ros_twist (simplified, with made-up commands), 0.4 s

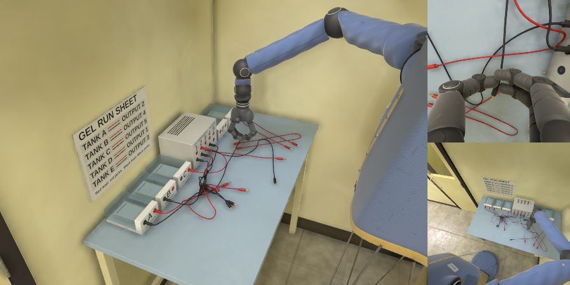R 762 -460 76, -1 1 -100, 100 10 -1, 0, tips 0 -11 159, 15 1 158, -15 11 161. Base. Camera 136 843 1016, 43 -71 -55, -86 -51 -2

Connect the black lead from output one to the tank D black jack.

twist: {linear: {x: 0.038, y: -0.032, z: -0.018}, angular: {x: 0.00, y: 0.00, z: 0.00}}
gripper: {position: 0.000}
thumb: {thumb_x: 0.000, thumb_y: 0.000, thumb_z: 0.000}
index: {index_x: 0.000, index_y: 0.000, index_z: 0.000}
middle: {middle_x: 0.000, middle_y: 0.000, middle_z: 0.000}
cmd_vel: {linear: {x: 0.000, y: 0.000}, angular: {z: 0.000}}
